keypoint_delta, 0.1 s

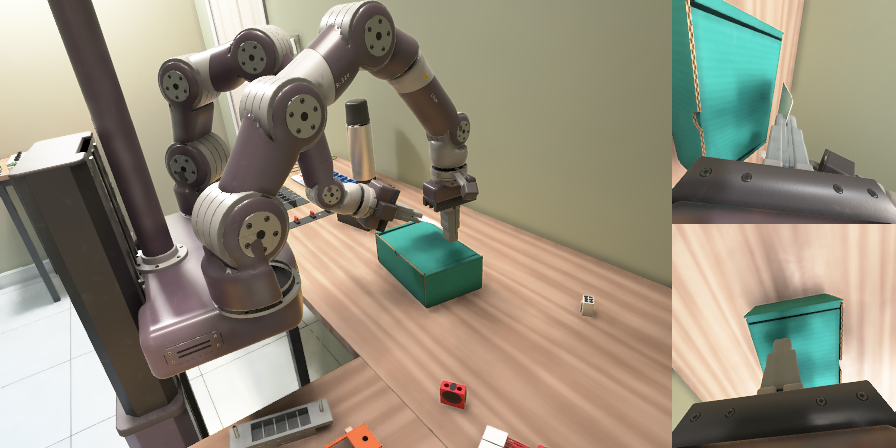R 182 447 809, 0 100 1, -93 1 -37, 0. L 117 423 868, 81 49 32, 46 -87 18, 0. Base. Camera 1461, -6 44 90, 99 13 0

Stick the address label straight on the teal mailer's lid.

R494503522 L497521498498504499502496501
